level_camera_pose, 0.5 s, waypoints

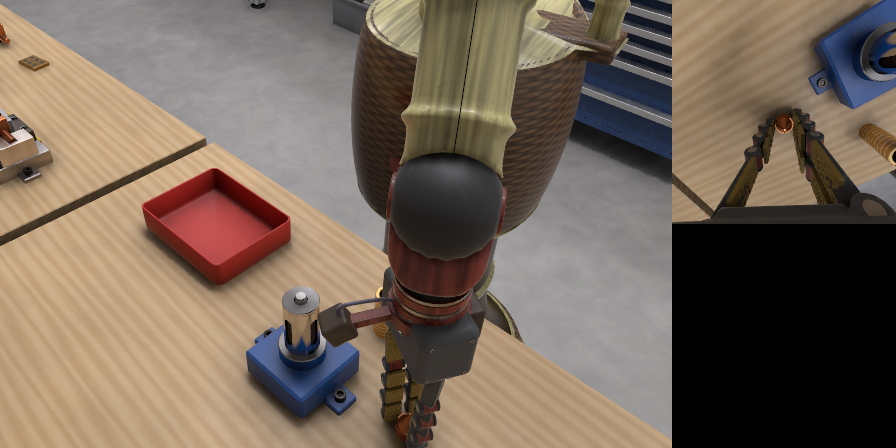R 82 565 354, 0 100 0, -28 0 96, 26. Camera 591, 1 66 75, 100 -1 0
R520641339500600500472500596026

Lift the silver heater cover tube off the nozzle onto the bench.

R520642339500600500471500596040
